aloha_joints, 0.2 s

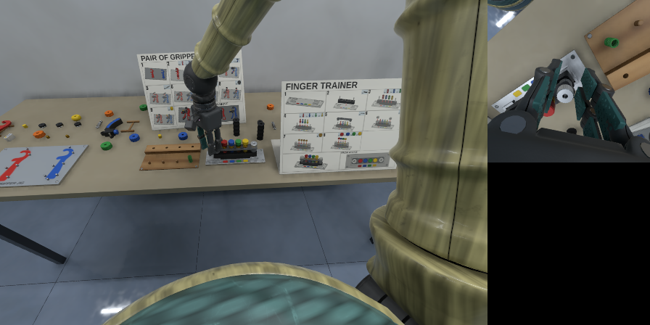R joints 150 6 23 115 -24 -41 100, 642 -64 79, 1 1 -100, 90 44 1, 31. Torso joints 423. Base. Head -17 46. Camera 128 -25 513, 66 -20 -72, -29 -96 0
[2.626, 0.103, 0.408, 2.008, -0.424, -0.721, 1.752, 0.27, 0.423, 0.000, 0.000, 0.000, -0.299, 0.801]

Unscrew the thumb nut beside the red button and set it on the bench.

[2.651, 0.003, 0.333, 1.985, -0.242, -0.695, 2.089, 0.34, 0.423, 0.000, 0.000, 0.000, -0.298, 0.801]
